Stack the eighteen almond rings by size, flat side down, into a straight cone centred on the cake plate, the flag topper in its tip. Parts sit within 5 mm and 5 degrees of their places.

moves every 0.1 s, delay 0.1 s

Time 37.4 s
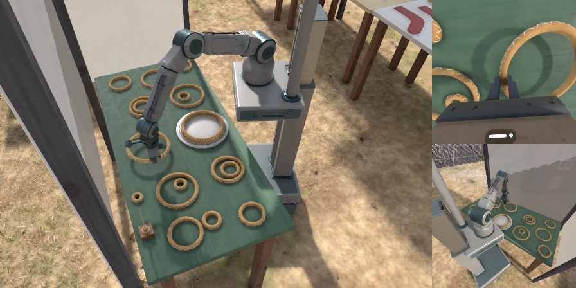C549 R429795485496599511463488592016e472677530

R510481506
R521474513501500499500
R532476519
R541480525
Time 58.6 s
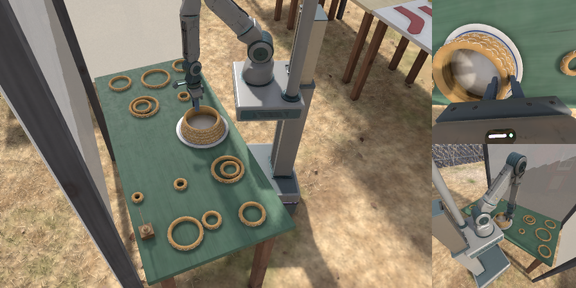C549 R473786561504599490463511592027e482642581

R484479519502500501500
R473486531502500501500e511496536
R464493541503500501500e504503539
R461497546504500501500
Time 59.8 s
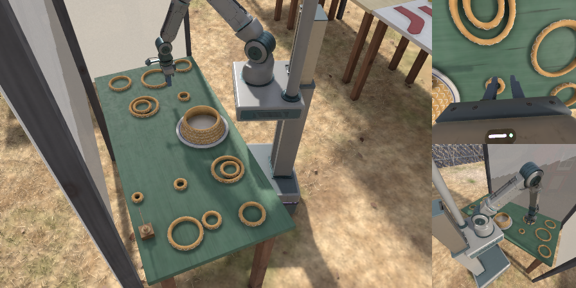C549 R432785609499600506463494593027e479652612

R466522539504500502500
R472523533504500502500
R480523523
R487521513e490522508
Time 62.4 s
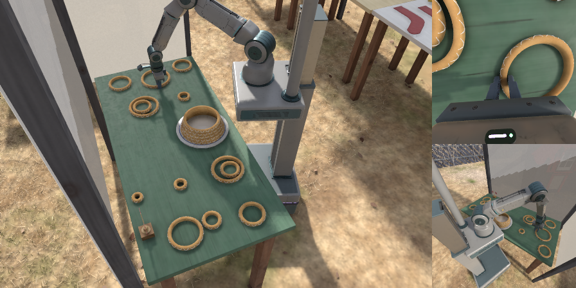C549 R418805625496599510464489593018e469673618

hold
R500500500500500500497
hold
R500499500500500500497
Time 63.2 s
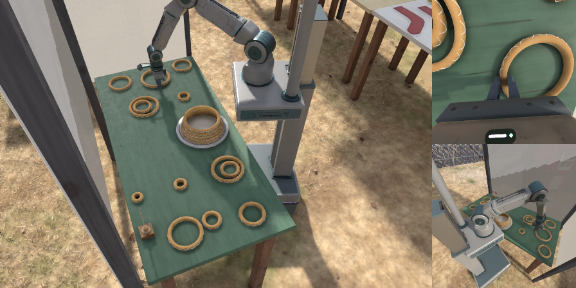C549 R418802625496599510464489593016e470670618

R500480500500500500497
R500486500500500500497
R500492500500500500497
R500496500500500500497
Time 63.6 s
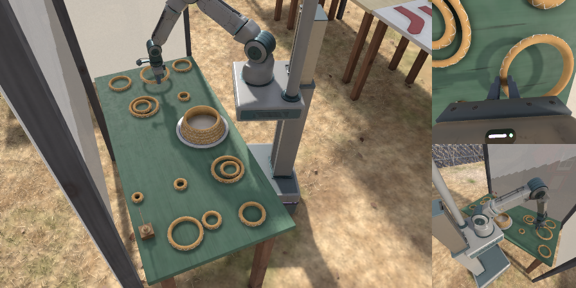C549 R418796625496599510464489593016e473666618

R500499500501500500497
R500500500501500500497
hold
hold
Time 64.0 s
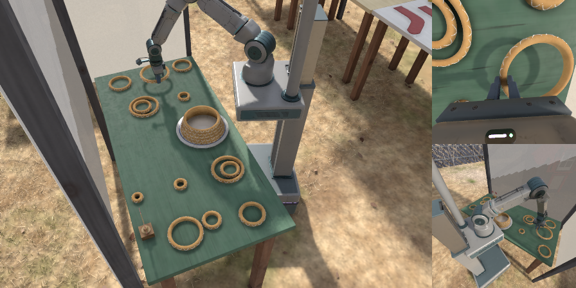C549 R418795625496599511464488593016e473666617

R504494494
R510488486
R518484474500500500497
R524485465500500500497
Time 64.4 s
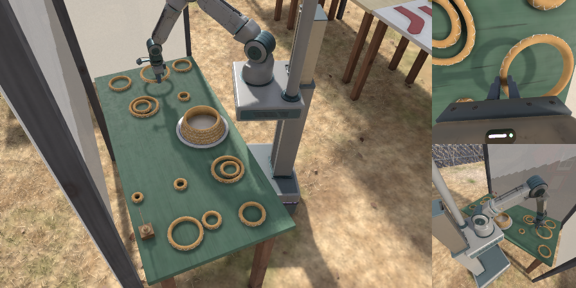C549 R421792621496599511464488593016e474660614

R529486458500500500497
R531485455500499500497
R533485454500500499497
R533486453500500499497
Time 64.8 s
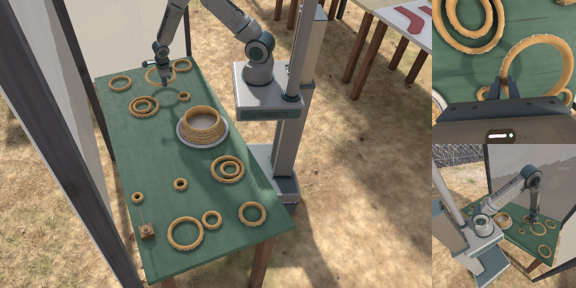C549 R432786604495599511464488592016e478649600

R533488453500500500497e512479465
R533489453500500500497
R533489453500500499497
R533490452500500499497
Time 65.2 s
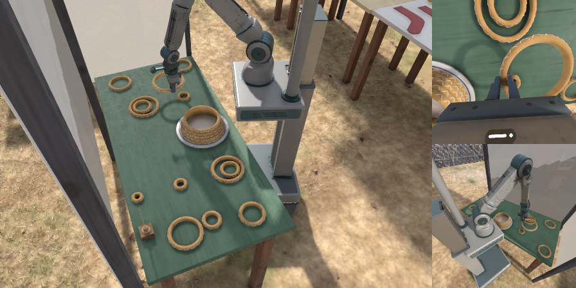C549 R446781585495599510464489593016e483641585

R533491452
R533492452500500500497
R533492452500500500497
R534493452500499500497
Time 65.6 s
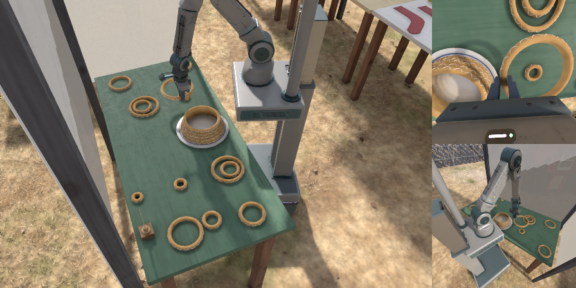C549 R459778566496599511464489593016e490636569

R534495452
R534496452
R534498452500500499497
R534499453
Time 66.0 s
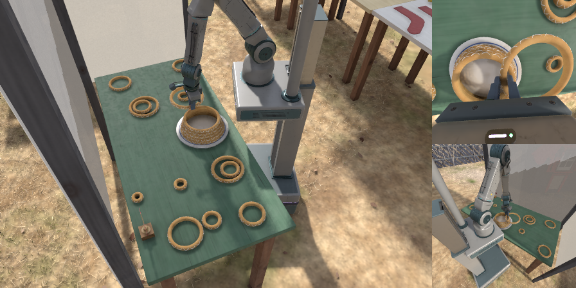C549 R473776546495599511464488592016e498633555

R531502456
R527505461
R521508470500500500497
R515509479500500500497
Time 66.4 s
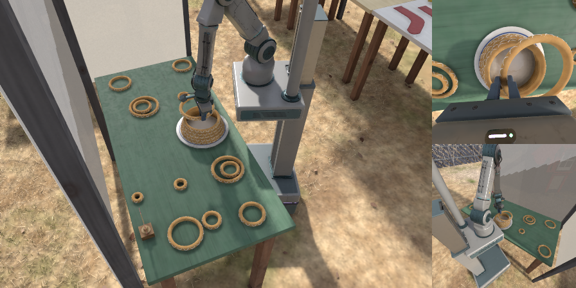C549 R485777529496599511464488592016e503635542

R508507488500500500497
R504505495499500500497
R501502499499500500497
hold
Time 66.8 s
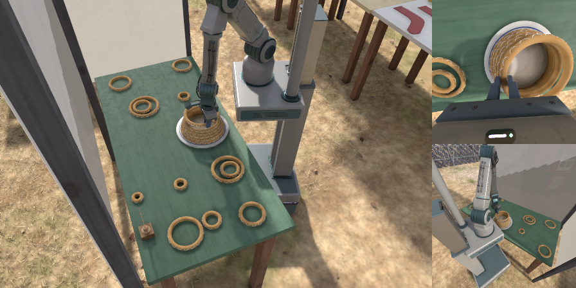C549 R488780525496599511464489593016e504637538

hold
R500506499502500501497
R500512499502500501497
R501512499502500501500
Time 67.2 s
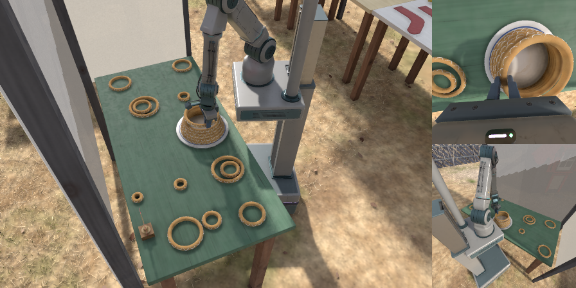C549 R488781525495599512464488592016e504639535

R500507500
R500503501
R500501500500500500510
R500501500500500500508
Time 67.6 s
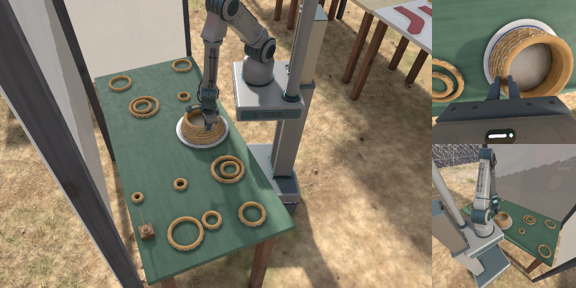C549 R488784524495599512464487592016e504640533

hold
hold
hold
hold
R498489502
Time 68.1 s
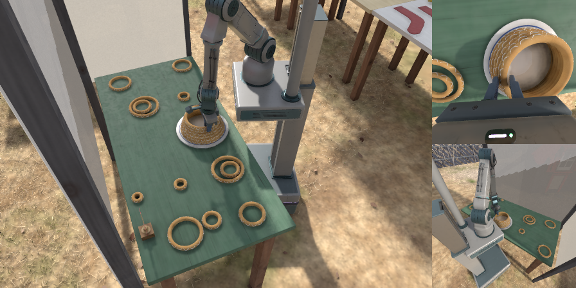C549 R488784524495599512464486592024e504640532

R494478504
R482474511500499500500e494483538
R469478518
R457485524500498499500
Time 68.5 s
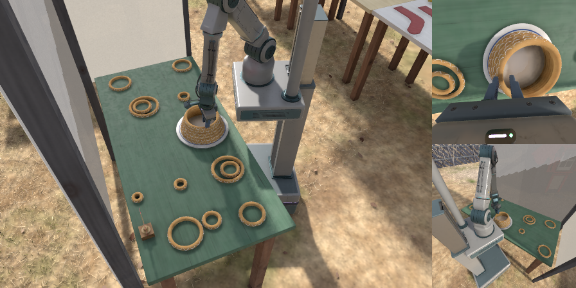C549 R483776527495599513463486592024e502634545

R451490527499498499500
R449495529499497500500
R448498529
R449502529500497500500
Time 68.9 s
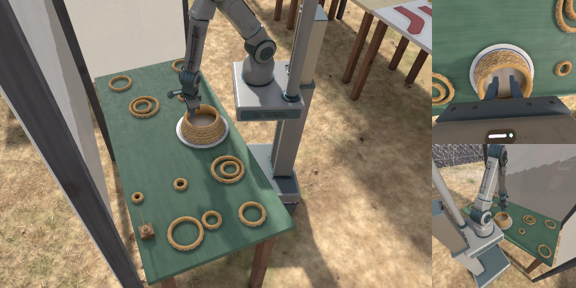C549 R464773538495599511460488591024e493635559

R449505529500497500500
R449508529500497500500
R450510528500497500500
R451513528
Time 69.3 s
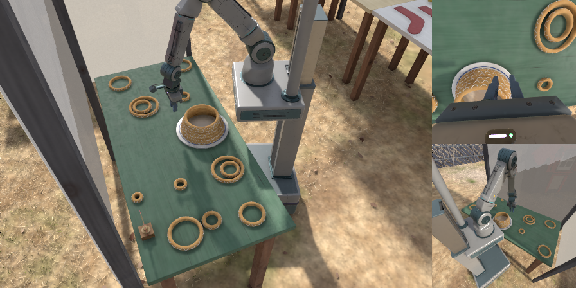C549 R443775550495599511456488589024e482642569

R451517528500498501500
R453522527499497501500
R455526525
R462530522500498500500
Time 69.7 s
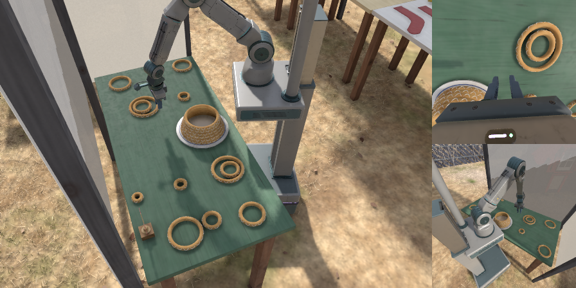C549 R424783561495599510453489588024e471654578

R470532517
R480529510500499501500
R488524506
R495515503e493513504
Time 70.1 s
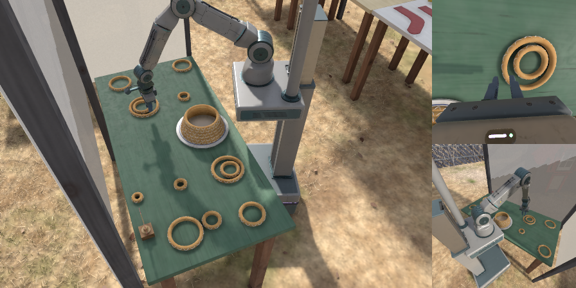C549 R412795567495599510452489587024e463666580

R498508501e496507503
hold
R500501499
hold
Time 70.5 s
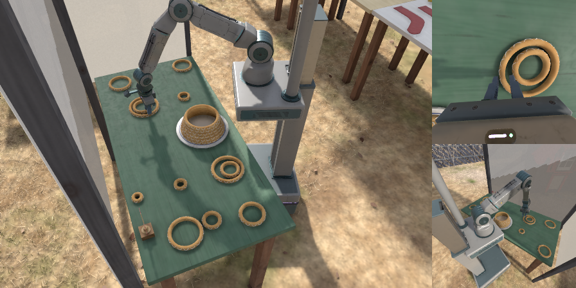C549 R412798567494599510452489587024e462668581

hold
hold
R500504500
R500510500
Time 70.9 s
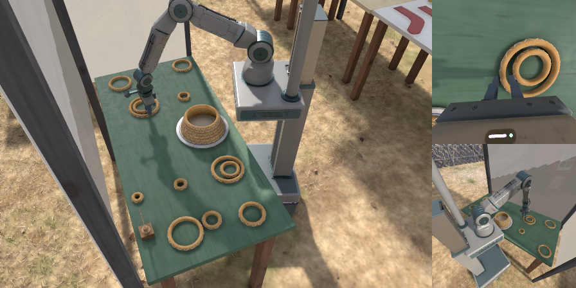C549 R412798567494599510452489587024e462668581

R501514500
R500514500
R500511500
R500507499
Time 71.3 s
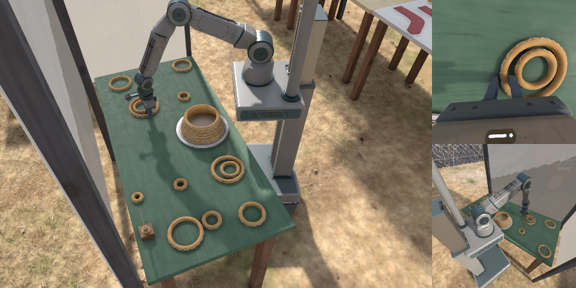C549 R412804567495599510452489587024e460672580

hold
hold
R500500500500499500497
hold
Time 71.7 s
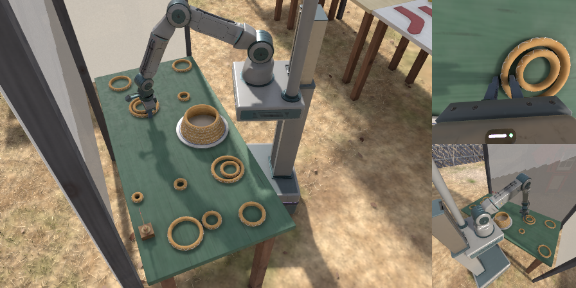C549 R412805567494599510451489587021e460672579

R500500501500500500497
R500500500
R500500500500500500497
hold
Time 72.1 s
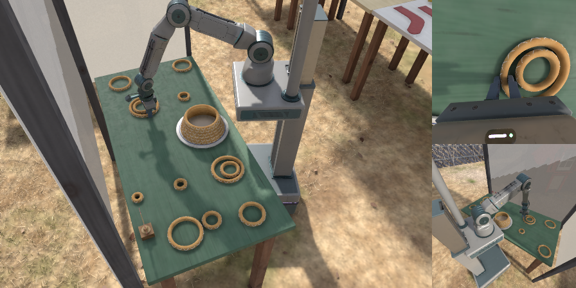C549 R412805567494599510451489587016e460672579

R500500500500500500497
hold
R500500500500500500497
R500500500500500500497
hold
R500500500500500500497
R500500500500500500497
hold
R500494500
R500483500
R506471497
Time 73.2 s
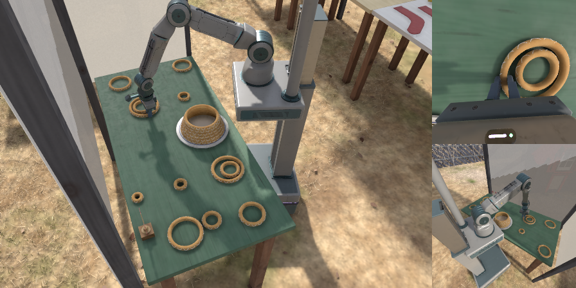C549 R412802567494599510451489587015e461670580

R515463492
R526461486
R535462482
R542466478500500499500
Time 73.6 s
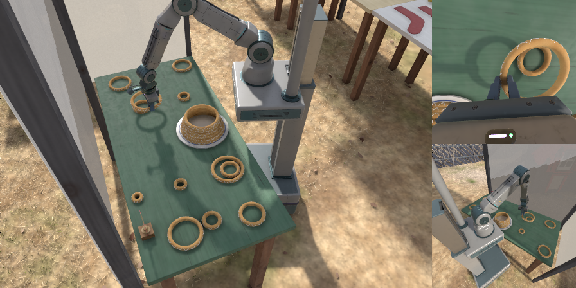C549 R421787562494599510451489587015e469656577

R546471476
R549476475
R550480474
R551483474
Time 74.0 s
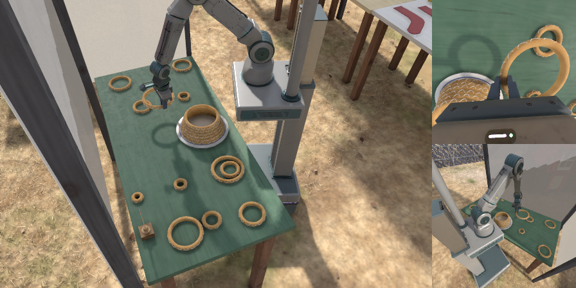C549 R440776552495599510451489587015e482642570

R551486473
R552488473
R552491473500500499500e526484483
R552494473
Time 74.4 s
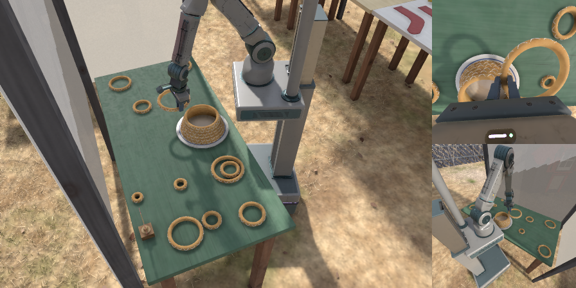C549 R461771541495599510451489587015e493634562

R552497473
R551500473
R547504475
R538509481
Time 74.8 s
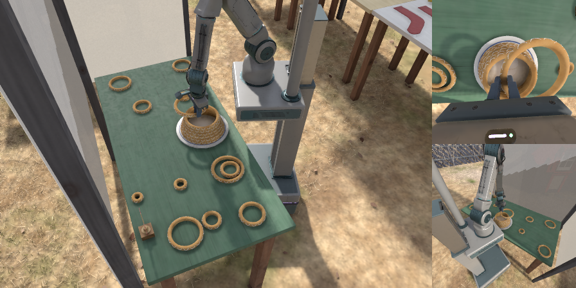C549 R482771531495599510451489587015e503631552

R527512486
R516511492
R508508496
R503504499
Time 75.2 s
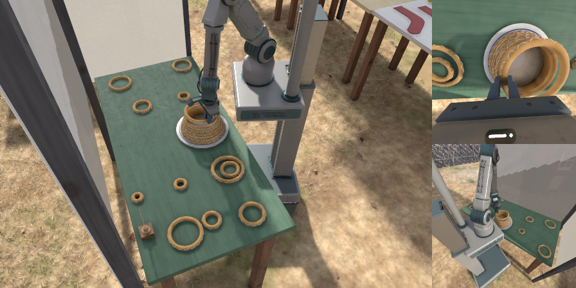C549 R489776527495599510451489587015e505633544

hold
hold
hold
R500506500
R500512500
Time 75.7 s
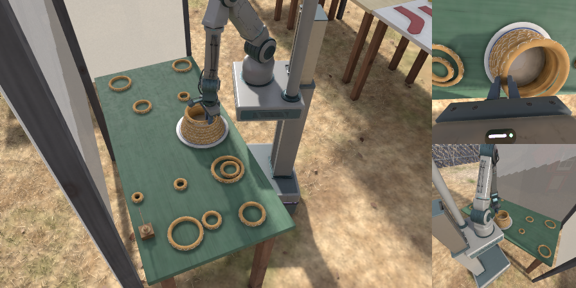C549 R490777527495599509451490587015e505634542

R500513500
R499508500
hold
R500501500500500500512
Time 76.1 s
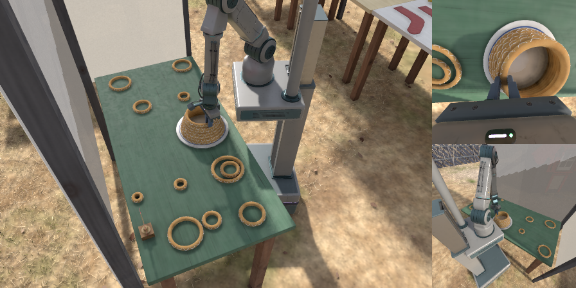C549 R490780527496599510451489587015e504637538

hold
hold
hold
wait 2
R500489500
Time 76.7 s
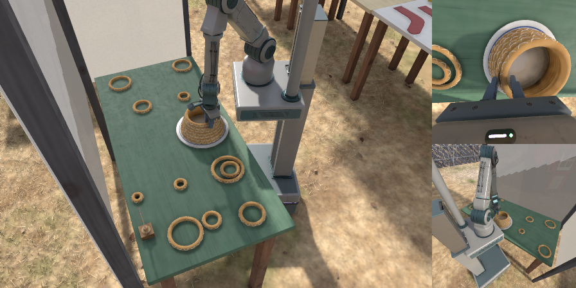C549 R490781527496599510451489587027e504637538

R502479496499500500500
R507477483497500499500
R513484468496500498500
R517499456495500497500
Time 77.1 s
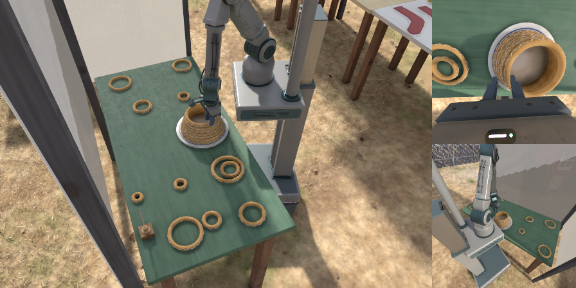C549 R492773520497600506451493587027e506632545

R520514452493500496500
R519527453492500496500
R517534458493500496500
R514539467494500497500
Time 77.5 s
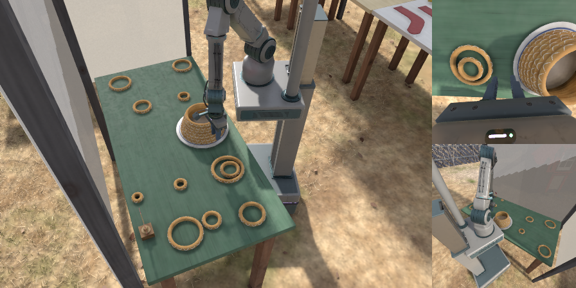C549 R499782502502600497451503587027e503640532

R510539476494500497500
R506533486
R502525493
R501515497
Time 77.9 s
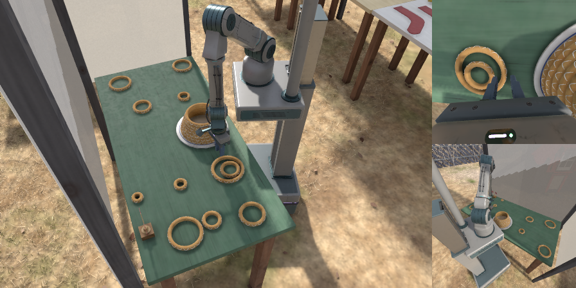C549 R502796495505600493451509587027e501652520

R500508499
hold
hold
hold
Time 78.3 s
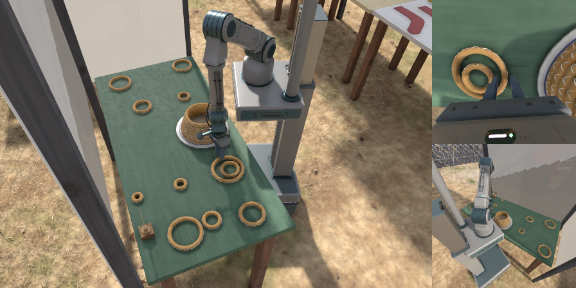C549 R502798494504600492451509587027e501653518

R501505501
R501511500
R501514500
R500514500
R500510500
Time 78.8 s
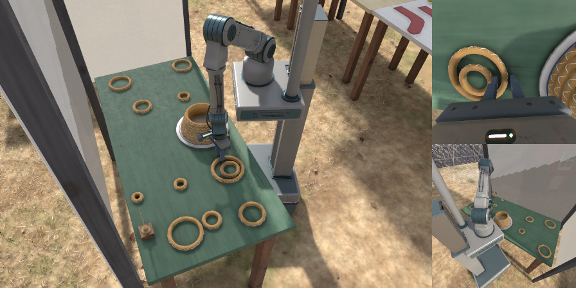C549 R503802494504600492451509587027e501657515

R500507500
hold
hold
R500500500
